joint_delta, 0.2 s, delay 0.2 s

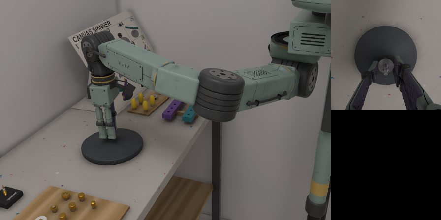R joints -82 101 82 96 78 97 148, 661 284 64, 0 0 -100, -28 96 0, 34. Torso joints 618. Camera 37 1022 595, 45 -77 -45, -87 -49 -5

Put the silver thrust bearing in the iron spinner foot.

R498489511508511489497491
